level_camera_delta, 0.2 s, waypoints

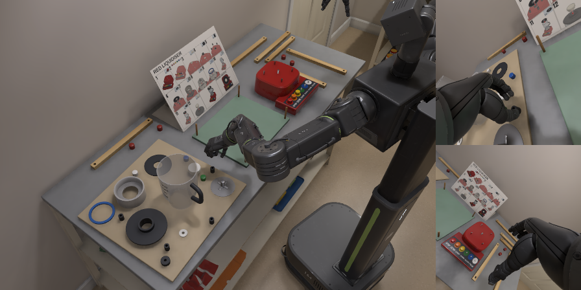R 443 765 1384, 0 100 0, -85 0 53, 81, tips 13 -10 103, 18 89 104, 3 90 105, -11 90 102, -24 88 86. L -20 1123 965, 0 100 -2, 99 0 -17, 26, tips 13 -20 104, 20 -59 106, 6 -59 106, -8 -34 55, -18 -33 50. Base. Camera 2051, -1 74 67, 100 1 0

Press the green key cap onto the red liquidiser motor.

R500500500500500500500t500500500i500500500r500500500 L488504487500489500500t500499500i500500500m500501500r500500500l500500500 B500500500
